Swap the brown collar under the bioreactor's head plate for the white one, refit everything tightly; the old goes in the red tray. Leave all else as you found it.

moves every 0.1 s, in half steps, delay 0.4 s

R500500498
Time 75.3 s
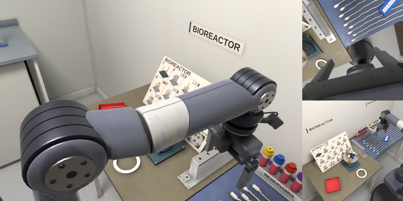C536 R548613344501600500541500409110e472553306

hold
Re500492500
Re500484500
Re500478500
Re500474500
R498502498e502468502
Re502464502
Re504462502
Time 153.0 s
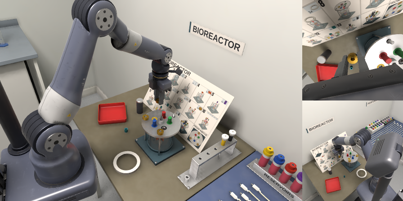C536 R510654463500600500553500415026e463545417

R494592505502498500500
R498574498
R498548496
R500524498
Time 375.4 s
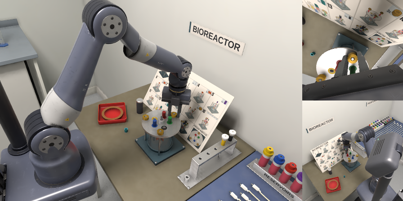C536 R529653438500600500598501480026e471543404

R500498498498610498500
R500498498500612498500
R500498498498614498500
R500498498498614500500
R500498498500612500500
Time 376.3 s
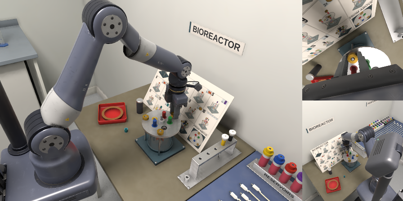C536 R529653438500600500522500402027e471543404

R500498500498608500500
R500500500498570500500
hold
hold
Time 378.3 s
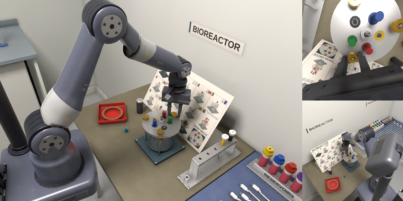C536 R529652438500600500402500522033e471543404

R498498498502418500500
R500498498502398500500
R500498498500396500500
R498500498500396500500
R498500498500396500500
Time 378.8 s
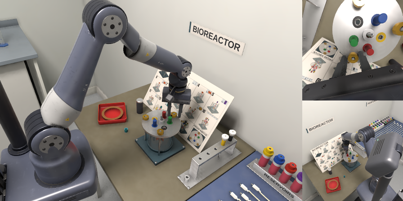C536 R529653438500600500400500508033e471543404

R500498498500394500500
R500498498500396502500
R498498498502396502500
R498500498502402500500
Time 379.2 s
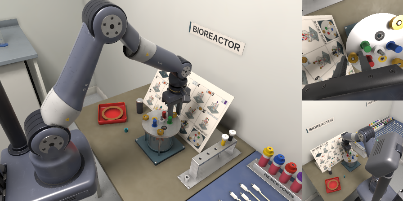C536 R529653438500600500423500437033e471543404

R500498498500438500500
hold
R500500498500496500500
R498500498500500500467
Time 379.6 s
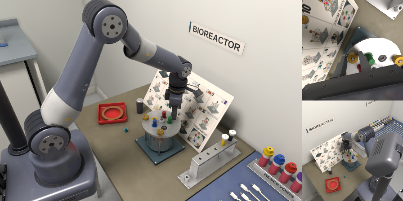C536 R529653438500600500500500400033e471543403

hold
hold
hold
hold
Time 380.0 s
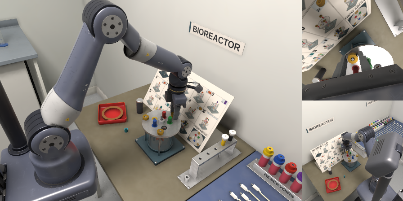C536 R529653438500600500519500402033e471543404

hold
R500498498500536500500
R500498498500570498500
R500498498500586498500
R498498498500586500500
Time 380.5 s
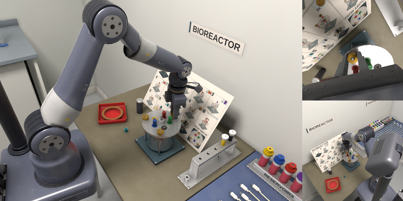C536 R529653438500600500519500402026e471543404

R498498498500586500500
R500498498500586500500
R500498498500588500500
R500498498500582500500
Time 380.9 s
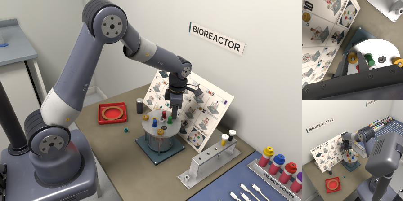C536 R529653438500600500470500405025e471543404

R500498500500552500500
hold
hold
hold
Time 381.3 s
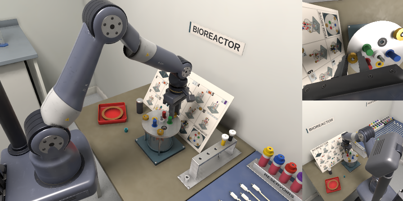C536 R529653438500600500421500439027e471543404

R500498500500538498500
R500498500500574498500
R500498500500590500500
R500498500500588500500
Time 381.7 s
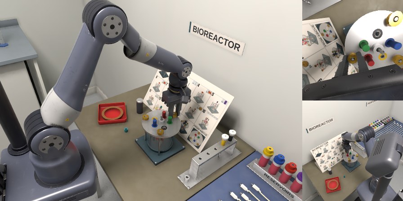C536 R529653438499600500412500452025e471543404

R500500500500556500500
R500500500500522498500
hold
hold
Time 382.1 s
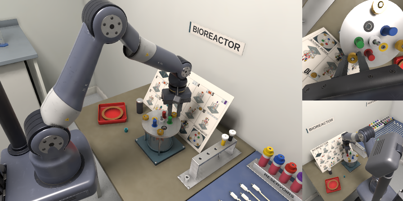C536 R529653438500600500400500499027e471543404

R500500498500500500510
R500500498500500500508
hold
R500498498
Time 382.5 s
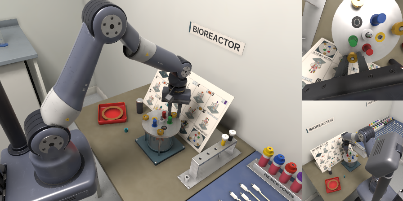C536 R529653438500600500401500516025e471543404

hold
hold
R500470498
R498444498500494500500
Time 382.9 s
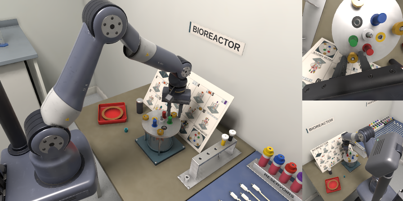C536 R529653438500600500401500516033e471543404

R494444497502464500500
R487460495500432500500
R477474495500410500500
R467484494500398502500
R459488491500392502500
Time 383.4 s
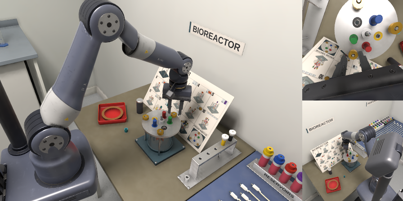C536 R529647438500600500401500515033e468541402

R453492491502390500500
R449496490502390500500
R448498488500392500500
R449502490500392500500
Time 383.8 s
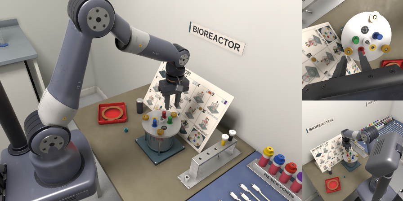C536 R523640437500600500416500445033e461537399

R449506490500390502500
R450510490500392502500
R455514491500392500500
R463518492502392500500
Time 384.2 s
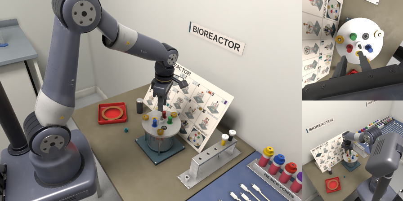C536 R514640436501600500473500404033e455534397

R471520493500390502500
R481520494500390502500
R490518497500398500500
R496510498500438500500
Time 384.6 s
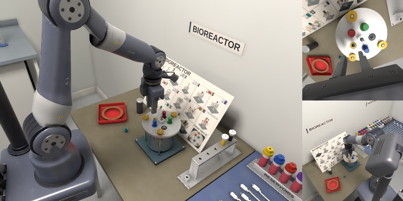C536 R503642434500600500552500414033e450531395

hold
hold
hold
R500514498502500500500
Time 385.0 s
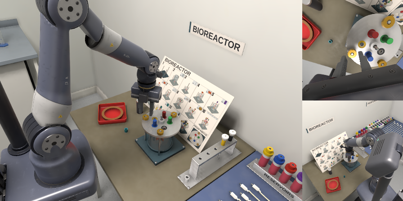C536 R499647433500600500599500483033e449531395

R500528498
R500528498500500500500
R500518498
R500508498
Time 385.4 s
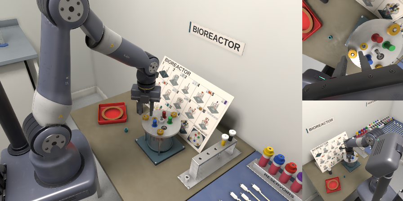C536 R499647433500600500599500487033e449531395

hold
hold
R500500498500500500467
hold
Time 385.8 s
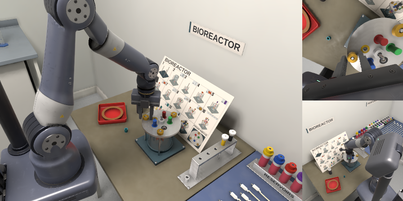C536 R499653433500600500599500487033e453533398

hold
hold
hold
hold
R500498498500546500500
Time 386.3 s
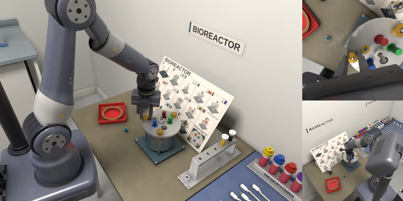C536 R499653433500600500599500487027e453533398

R500498498500592500500
R502498498500608500500
R502498498498608500500
R502498498498610500500
R502498498498612498500
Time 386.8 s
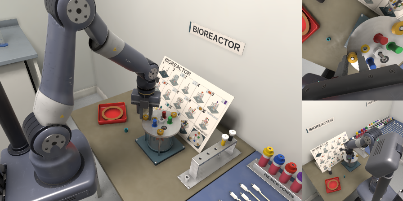C536 R499653433500600500597500474026e453533398

R502498498500614498500
R500498498500612500500
R500498498500610500500
R500498498500614500500
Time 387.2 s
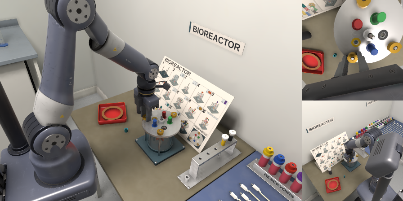C536 R499653433499600500549500413027e453533398

R500500498500614500500
R498500498498612500500
R498500500498614500500
R500500500500606500500
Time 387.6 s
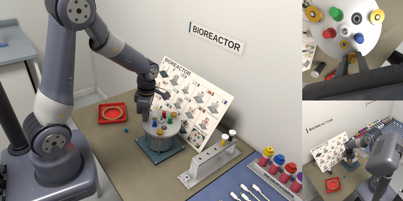C536 R499653433500600500470500405027e453533398

R500500498500568500500
R500498498500528500500
hold
hold
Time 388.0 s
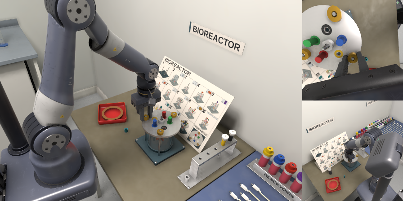C536 R499653433500600500406500467027e453533398

R500498498500502500510
R500498498500502500508
hold
hold
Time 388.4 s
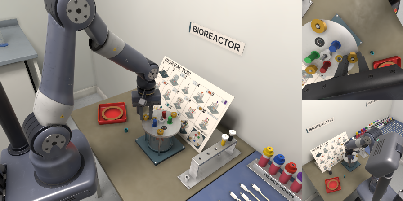C536 R499653433500600500401500486026e453533398

hold
R500500498
hold
hold
hold
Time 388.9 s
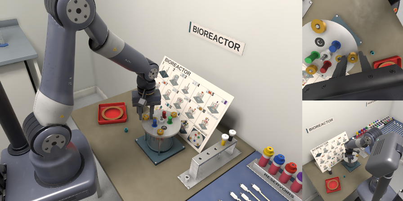C536 R499652433500600500401500487034e453533398

R500476498500492500500
R496456502500478500497
R474464519500446500500
R448488536500414500500
R433512546500398500500
R429530548502396500500
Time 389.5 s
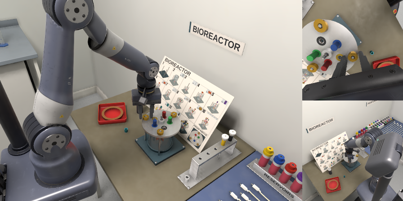C536 R499649433500600500401500483034e452533397

R435550544500396502500
R444564537500396502500
R459578529502396502500
R472584519502396502500
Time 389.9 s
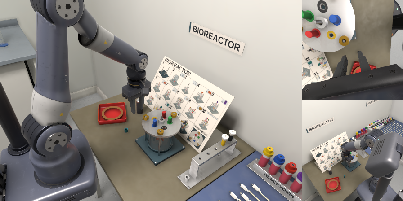C536 R487648442500600500431500427031e446531397

R485574508500396500500
R492556501502402500500
R498530498502438502500
hold
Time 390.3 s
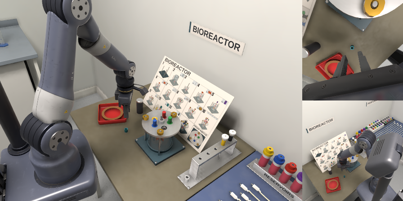C536 R477663450500600500502500400031e448535408

hold
hold
hold
hold
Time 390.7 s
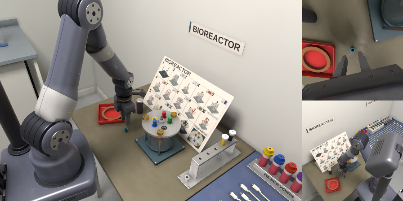C536 R475674451500600500556500417031e453541418

R500526498
R500552498
R500560498
R500552498
R500536498
R500520498
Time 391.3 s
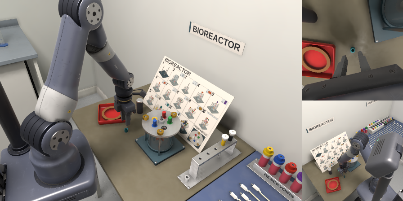C536 R475678451500600500556500417031e456544421

R500508498
hold
hold
R500498498500500500469
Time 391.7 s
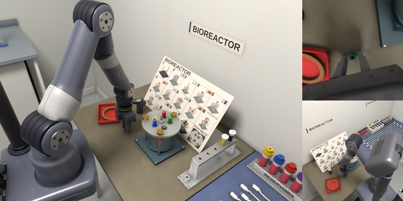C536 R475687451500600500556500417031e459549427

hold
hold
hold
hold
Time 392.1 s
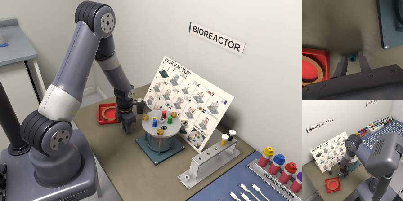C536 R475688451500600500556500417031e460550427

hold
hold
hold
R500488496
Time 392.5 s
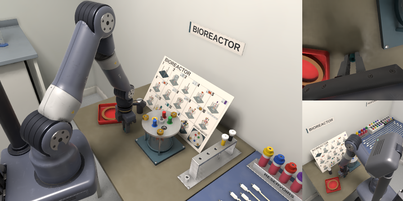C536 R475688451500600500556500417016e460550427

R500472498
R500446498
R500422498
R506404495
R511396493
R524398485
R540404477
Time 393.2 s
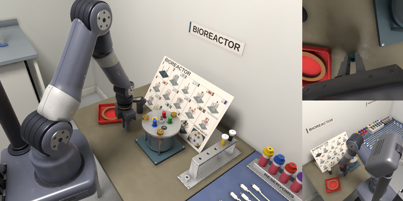C536 R475682451500600500556500417016e457546423

R557418467
R570430462
R580444457
R587456454
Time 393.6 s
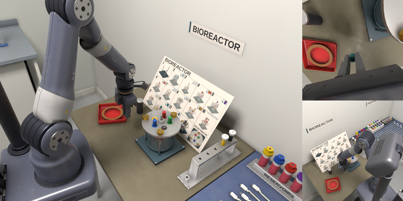C536 R479658448500600500556500417016e447533404

R591472451
R589486450
R578500457
R559508467
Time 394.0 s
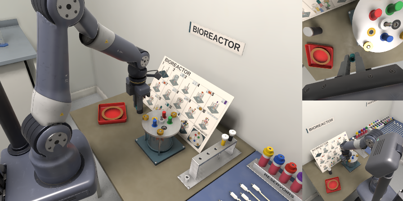C536 R495643440499600500556501417016e448531396

R530508482
R509502493
hold
hold
